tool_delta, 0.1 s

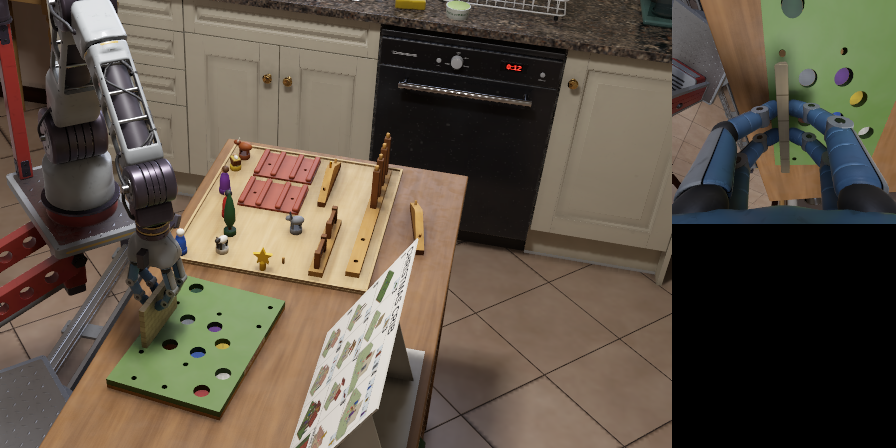R -270 1155 1362, 0 100 0, 95 0 -32, 5, tips 18 -11 146, 18 10 146, -18 10 146, -18 -10 146. Base. Camera 1253, 3 58 81, 100 -5 0

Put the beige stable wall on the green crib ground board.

R500500500500500500502t500499501i500501500m500501500r500499500 B500500500
